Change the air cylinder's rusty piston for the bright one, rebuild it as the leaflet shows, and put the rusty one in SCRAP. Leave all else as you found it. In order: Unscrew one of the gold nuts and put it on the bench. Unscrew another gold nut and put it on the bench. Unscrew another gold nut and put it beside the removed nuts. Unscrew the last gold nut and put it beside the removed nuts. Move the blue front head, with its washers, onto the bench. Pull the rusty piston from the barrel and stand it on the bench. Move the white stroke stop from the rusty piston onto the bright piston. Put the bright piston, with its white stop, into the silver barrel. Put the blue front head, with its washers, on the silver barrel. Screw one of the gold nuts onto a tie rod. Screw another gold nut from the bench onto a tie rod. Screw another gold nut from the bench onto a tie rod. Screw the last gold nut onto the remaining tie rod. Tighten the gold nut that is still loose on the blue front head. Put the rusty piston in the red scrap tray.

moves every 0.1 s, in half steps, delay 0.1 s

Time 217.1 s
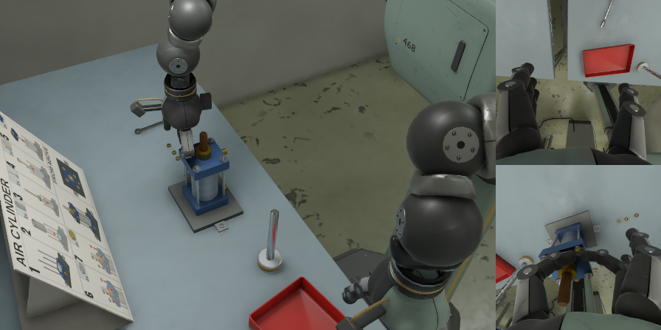C547 R473711463500600500483500599007t500487629i523578645m500512631r477579645e491609528 L548666333500600501452500588126t500576645i523426647m500426647r477426647e618584357

R502498502500594500500i500514492r500516489
R502500502500592500500i500515490r500514490
R502500502500594500500i500511492r500511492
R502498502500588500500i500509493r500507494
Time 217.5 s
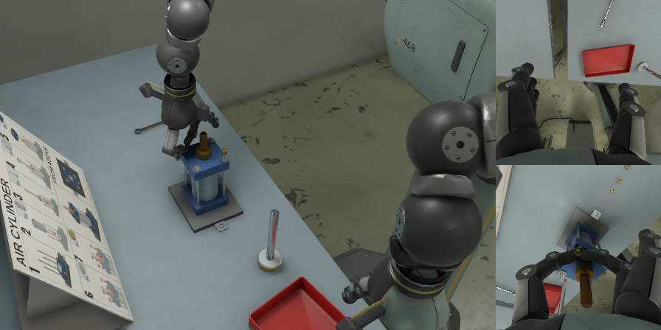C547 R473712463500600500552500586008t500486629i523593636m500512631r477595635e490614530 L548666333500600501452500588126t500576645i523426647m500426647r477426647e618584357

R502498502500554500500
R502498502500518500500r500502498
Ri500502498r500502499
hold
